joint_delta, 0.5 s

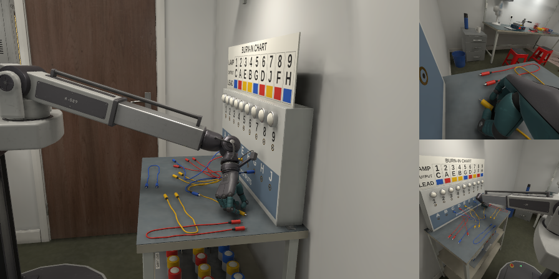R joints 20 74 288 -40 -74 139, 745 -389 6, 37 -26 -89, -74 -67 -11, 7, tips 18 29 104, 18 67 105, 7 36 86, -8 32 78, -18 32 70. Torso joints 700. Base. Camera 398 -1246 469, 26 94 -23, 97 -26 2

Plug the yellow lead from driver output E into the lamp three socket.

R500486504497512511493t501511496i502489495m500498496r500499496l501499497 B500500500
